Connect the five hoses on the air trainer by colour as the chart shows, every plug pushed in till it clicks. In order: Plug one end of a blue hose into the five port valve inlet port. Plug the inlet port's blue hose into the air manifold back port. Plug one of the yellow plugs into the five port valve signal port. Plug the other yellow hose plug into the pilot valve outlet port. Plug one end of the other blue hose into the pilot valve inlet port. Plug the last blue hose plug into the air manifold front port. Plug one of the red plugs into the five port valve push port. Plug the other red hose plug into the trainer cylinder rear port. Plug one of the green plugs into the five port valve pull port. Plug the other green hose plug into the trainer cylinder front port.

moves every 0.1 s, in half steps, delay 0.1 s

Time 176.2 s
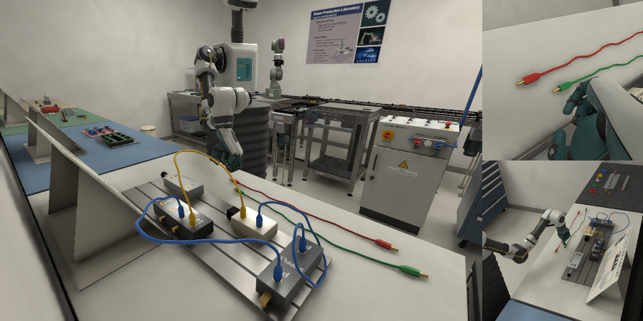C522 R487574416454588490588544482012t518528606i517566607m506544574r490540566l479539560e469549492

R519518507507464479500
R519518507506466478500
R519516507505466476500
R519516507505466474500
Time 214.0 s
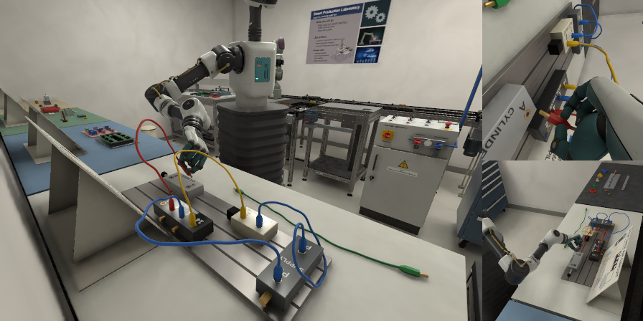C522 R461568398453572449574500433002t518534606i518557608m507546562r490544555l478543550e416528500

hold
R490508484
R478518470501500498500
R477528469
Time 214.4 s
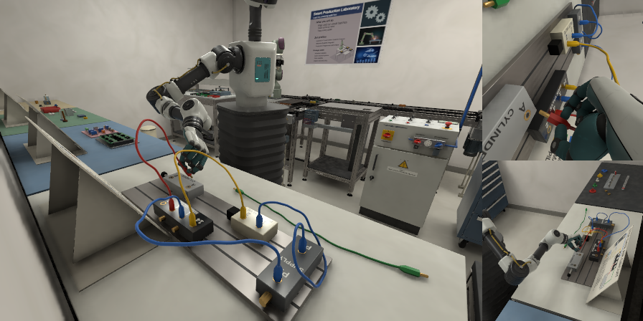C522 R459569396453572449574501433002t518534606i518557608m507546562r490544555l478543550e417530500

R485528480
R495520491
R499510497
R502504501
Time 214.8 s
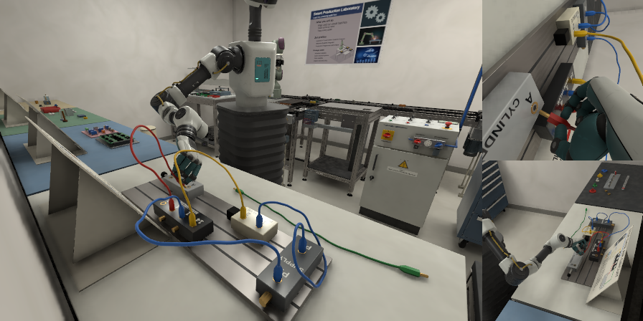C522 R457575392454572449574500433002t518534606i518557608m507546562r490544555l478543550e420535501

R502504501
R502504501500500500500t502514493i503485490m500500501l501499501
Rt503517491i504483488
Rt503520489i504481486
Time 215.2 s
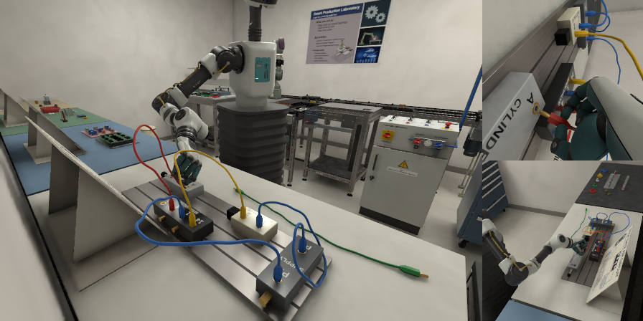C522 R457575392454572448574500433002t518534606i519557608m507545562r490544555l478542550e421535501

Rt504522487i505479484
Rt504524484i506477481
R502502505497500503500t504525483i506477480
R505504509492500507500
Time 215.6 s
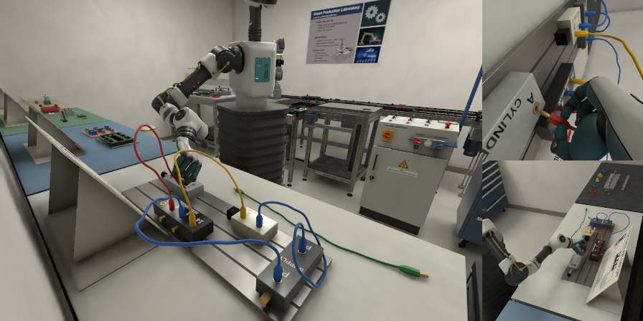C522 R456575392454572448574500433002t518535606i518557608m507546563r490544556l478542551e420535501

R508504512489500510500
R508504512488502512500
R509504513487502514500
R509506513487500514500
